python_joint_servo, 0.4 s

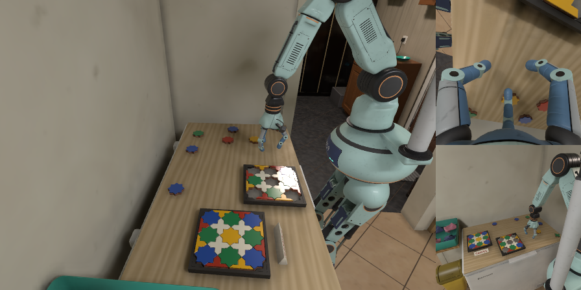R joints -6 26 128 1 21 15, 377 41 62, 1 1 -100, 99 -17 0, 69, tips 0 -42 146, 37 21 146, -37 21 147. Torso joints 320. Base. Camera 517 914 591, 7 -85 -52, -100 -8 -1
arm.servo_j([-0.099, 0.462, 2.235, 0.010, 0.366, 0.260])
arm.gripper.move(0.069)
arm.move_thumb(0.000, -0.042, 0.146)
arm.move_index(0.037, 0.021, 0.146)
arm.move_middle(-0.037, 0.021, 0.147)
torso.move(0.320)
base.move(0.000, 0.000, 0.000)

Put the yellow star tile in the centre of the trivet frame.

arm.servo_j([0.112, 0.522, 2.113, 0.023, 0.428, 0.136])
